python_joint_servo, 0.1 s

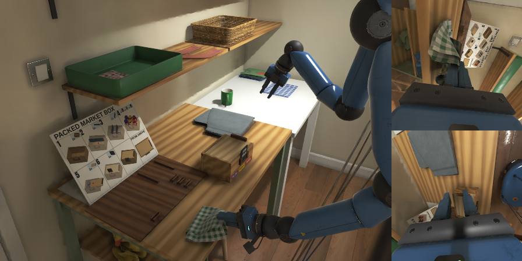R joints 27 1 122 11 -101 -113, 462 -363 296, 40 0 -91, -91 0 -40, 30. L joints 0 -25 72 -1 26 -89, 383 214 68, 96 -1 -28, 28 0 96, 6. Torso joints 836. Base. Camera 72 910 815, 45 -75 -48, -86 -51 0
right.servo_j([0.470, 0.012, 2.134, 0.192, -1.770, -1.973])
right.gripper.move(0.030)
left.servo_j([-0.001, -0.430, 1.250, -0.011, 0.462, -1.560])
left.gripper.move(0.006)
torso.move(0.836)
base.move(0.000, 0.000, 0.000)

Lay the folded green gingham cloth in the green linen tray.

left.servo_j([-0.006, -0.464, 1.368, 0.004, 0.366, -1.575])
